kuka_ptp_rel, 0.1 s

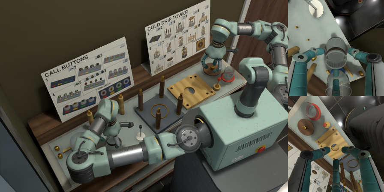R joints 93 39 -75 119 -127 130 93, 417 -160 246, 0 0 -100, -52 86 0, 35, tips 0 -26 147, 22 13 147, -22 13 146. L joints 117 87 -129 130 -126 96 -159, 313 417 111, 0 0 -100, -99 -13 0, 70, tips 0 43 146, 37 -22 146, -37 -21 146. Torso joints 331. Base. Camera -392 571 1345, 56 -25 -79, -41 -91 0

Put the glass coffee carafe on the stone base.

R: GRIP(35.7)
L: GRIP(70.0)
